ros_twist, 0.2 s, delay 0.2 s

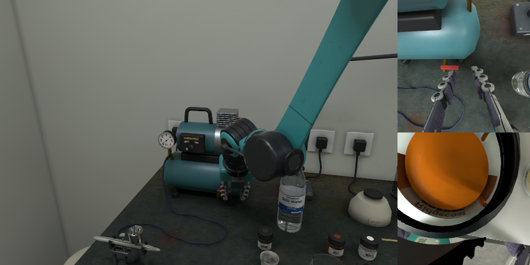R 593 -177 362, 0 0 -100, 0 -100 0, 116. L 520 572 72, 51 10 -85, 21 -98 1, 35. Camera -148 483 490, 91 26 -33, 26 -96 -2

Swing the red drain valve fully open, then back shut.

right_twist: {linear: {x: -0.002, y: 0.001, z: 0.001}, angular: {x: 0.00, y: 0.00, z: 0.00}}
right_gripper: {position: 0.116}
left_twist: {linear: {x: 0.000, y: 0.000, z: 0.000}, angular: {x: 0.00, y: 0.00, z: 0.00}}
left_gripper: {position: 0.035}
